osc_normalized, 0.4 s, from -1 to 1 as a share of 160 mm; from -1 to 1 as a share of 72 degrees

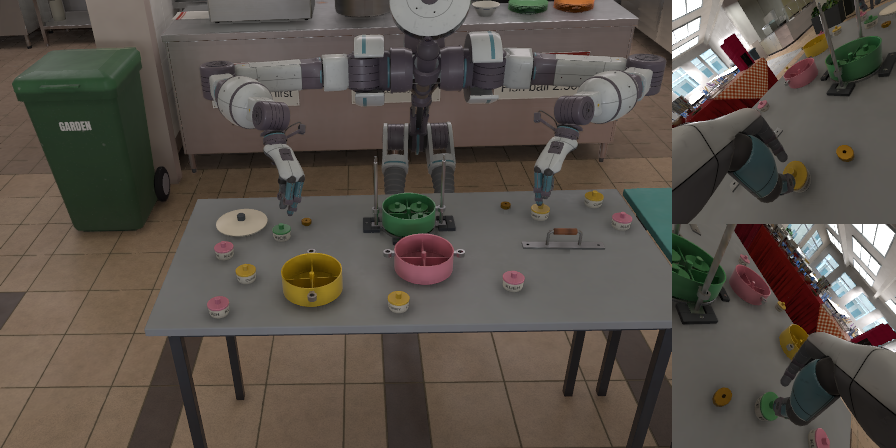R 693 -420 96, 15 -17 -97, 87 50 5, 10, tips 21 37 153, 23 80 154, 9 54 92. L 616 297 70, 5 -2 -100, -87 50 -5, 11, tips 22 -36 153, 23 -80 155, 8 -54 93. Camera 2251 -185 1001, -85 -6 -53, -4 100 -4

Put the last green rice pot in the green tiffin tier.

[0.058, -0.102, -0.143, 0.000, 0.000, 0.000, 0.83, 0.000, 0.000, 0.000, 0.000, 0.000, 0.000, 0.000, 0.000, 0.000, 0.000, 0.000, 0.000, 0.000, 0.000, 0.000, 0.81, 0.000, 0.000, 0.000, 0.000, 0.000, 0.000, 0.000, 0.000, 0.000]
